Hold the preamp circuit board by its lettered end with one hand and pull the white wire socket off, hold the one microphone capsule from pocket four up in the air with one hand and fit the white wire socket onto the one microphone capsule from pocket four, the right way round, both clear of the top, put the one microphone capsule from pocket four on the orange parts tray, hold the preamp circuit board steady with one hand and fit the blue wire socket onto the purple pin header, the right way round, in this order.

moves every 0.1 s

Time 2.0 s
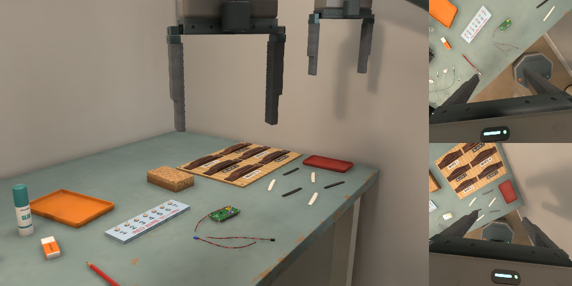C516 R574525492500600500596500529128e644487454 L504532388500600500596500529128e470461310

R501499499500500500494 L501499499500500500491
R496503497 L501506505501504500500
R487508494501499501485e495495500 L500516513502510500479
R470519487502497502500e491492500 L498535528503521499500
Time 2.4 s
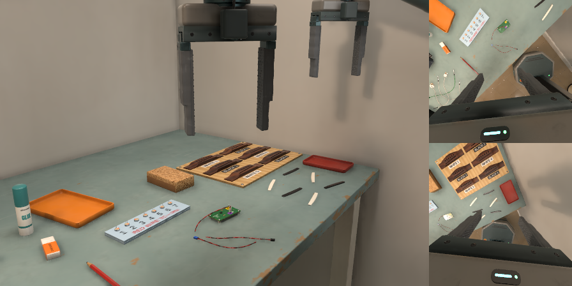C516 R571527491500600500595500530107e644487454 L504536390501600501597499522100e471465311

R453531481504495503484e480493493 L496554543505532499479
R440540476505494504500e466499482 L496569554507541499500
R434545473505493505484e458503472 L495575559508545499480
R436543464507490507500e464513468 L495577559508546499500
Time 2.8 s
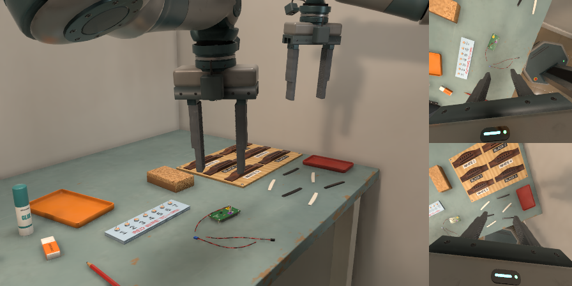C516 R551541483496600505593502537075e634486449 L502560409505600507597496475058e477486320

R442540454510487510483e478525468 L495576558509546499492
R451534442514482513500 L496566550508540499500
R458530431517478516482 L497550539507532500500
R463526423519475517500 L498530525505520501500
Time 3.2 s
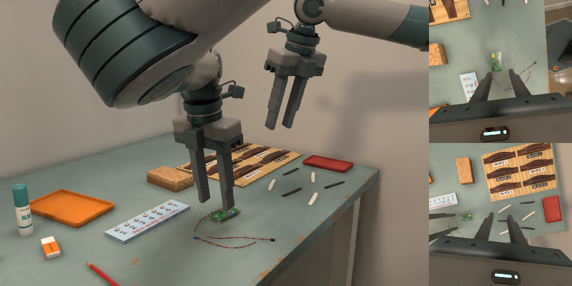C516 R533553463478596519582507557040e631497439 L500582426512599511575498434050e484499334

R465525419520474518485 L499514512503510501500
R467524419520474517500
R467524420519474517493e515534471
R473520431516478515500e511525476
